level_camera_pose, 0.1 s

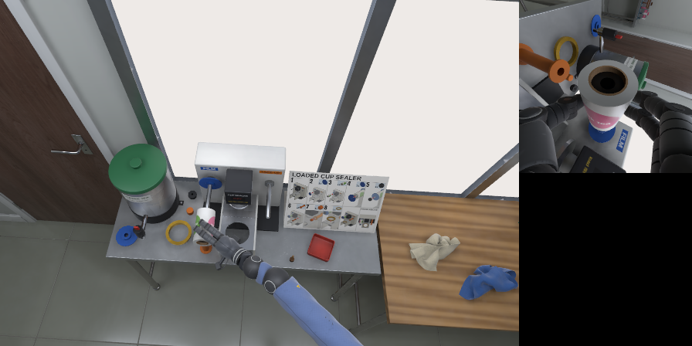R -172 1308 503, -70 33 63, -41 -91 2, 64, tips 0 -44 172, 15 43 175, -15 42 175. Base. Camera 1550, 2 86 50, 100 -3 0
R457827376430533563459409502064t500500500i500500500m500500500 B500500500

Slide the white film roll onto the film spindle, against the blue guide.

R457827383430533563459409502049t500519495i500485497m500486497
